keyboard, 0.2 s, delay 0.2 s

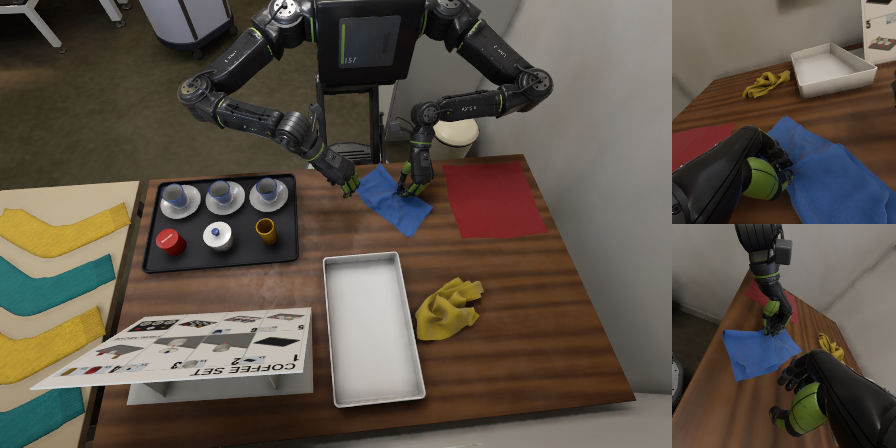R 19 715 482, 4 100 -1, 96 -4 -29, 30, tips 15 24 124, 21 69 125, 4 69 125, -13 70 122, -28 71 109. L 203 776 500, -35 93 -13, -36 0 93, 0, tips 16 -42 123, 21 -57 125, 4 -55 124, -13 -51 122, -28 -53 109. Base. Camera 802, 1 90 44, 100 -1 0

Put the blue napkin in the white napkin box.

R> d14 f4 s8 i1 e2 thumb 0 -1 0 index 0 1 0 ring 0 2 0
